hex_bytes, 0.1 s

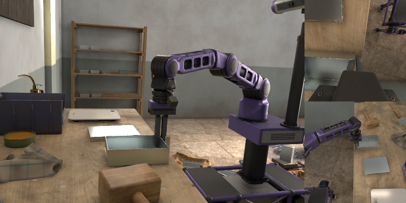R 41 293 818, 0 100 1, 97 -1 23, 6. Camera 317, 1 19 98, 100 -6 0

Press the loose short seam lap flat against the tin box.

7F77FF7FF81B7FF7F8FEB
